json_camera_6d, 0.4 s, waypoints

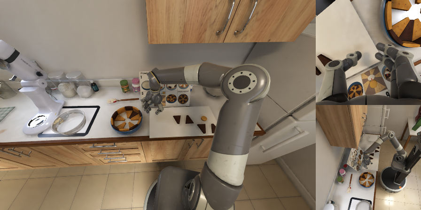R -33 38 784, -8 69 72, -86 -41 30, 38, tips 0 -32 176, 30 30 178, 0 30 178, -30 124 157. Base. Head 11 47. Camera 694, 0 -68 -73
{"arm": {"position": [-0.033, 0.038, 0.784], "rotation": [-0.503, 0.594, -0.627, -0.861, -0.409, 0.303], "gripper": 0.038, "thumb": [0.000, -0.032, 0.176], "index": [0.030, 0.030, 0.178], "middle": [0.000, 0.030, 0.178], "ring": [-0.030, 0.124, 0.157]}, "base": [0.000, 0.000, 0.000], "head": [0.186, 0.822]}

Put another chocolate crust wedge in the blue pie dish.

{"arm": {"position": [0.131, 0.039, 0.785], "rotation": [-0.481, 0.635, -0.605, -0.877, -0.359, 0.320], "gripper": 0.038, "thumb": [0.000, -0.032, 0.176], "index": [0.030, 0.029, 0.178], "middle": [0.000, 0.030, 0.178], "ring": [-0.030, 0.125, 0.158]}, "base": [0.000, 0.000, 0.000], "head": [0.184, 0.821]}
